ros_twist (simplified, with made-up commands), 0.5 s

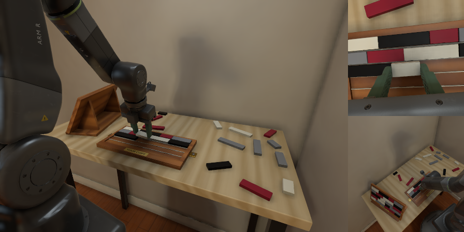R 417 29 50, 28 13 -95, 13 -99 -9, 48. Base. Camera -20 -363 342, 80 47 -37, 51 -86 0

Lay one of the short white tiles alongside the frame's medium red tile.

twist: {linear: {x: -0.007, y: 0.003, z: -0.035}, angular: {x: 0.00, y: 0.00, z: 0.00}}
gripper: {position: 0.039}
cmd_vel: {linear: {x: 0.000, y: 0.000}, angular: {z: 0.000}}
